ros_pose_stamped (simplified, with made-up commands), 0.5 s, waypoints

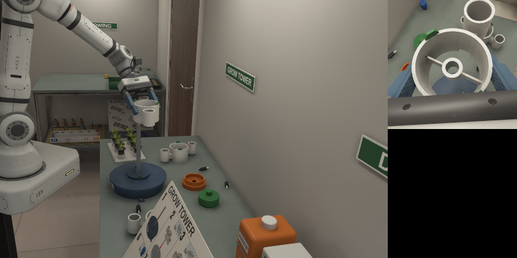R 418 238 1141, 63 -33 -70, -48 -88 -1, 87. Base. Camera 899 -809 1509, -26 90 -36, 95 30 6
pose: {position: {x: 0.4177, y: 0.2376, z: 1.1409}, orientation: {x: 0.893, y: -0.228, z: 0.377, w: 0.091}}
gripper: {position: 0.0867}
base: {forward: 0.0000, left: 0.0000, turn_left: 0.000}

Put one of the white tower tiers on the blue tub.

pose: {position: {x: 0.3849, y: 0.2536, z: 1.1368}, orientation: {x: 0.894, y: -0.228, z: 0.376, w: 0.092}}
gripper: {position: 0.0780}
